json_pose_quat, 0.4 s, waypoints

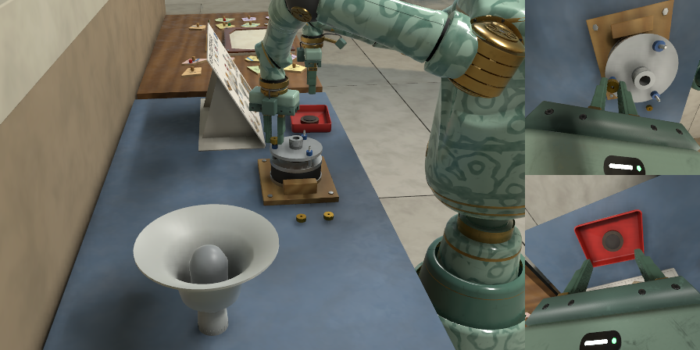R 536 -340 125, 0 0 -100, -35 94 0, 75. L 509 58 125, 0 -1 -100, -100 -3 0, 19. Base. Camera 86 1215 688, 32 -82 -47, -93 -36 -1
{"right": {"position": [0.536, -0.340, 0.125], "rotation": [0.001, -0.177, 0.984, -0.002], "gripper": 0.075}, "left": {"position": [0.509, 0.058, 0.125], "rotation": [0.005, 0.717, -0.697, 0.003], "gripper": 0.019}, "base": [0.000, 0.000, 0.000]}

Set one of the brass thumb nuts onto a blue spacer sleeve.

{"right": {"rotation": [0.002, -0.177, 0.984, -0.003]}, "left": {"position": [0.510, 0.059, 0.124], "rotation": [0.001, 0.318, -0.948, 0.005], "gripper": 0.000}}
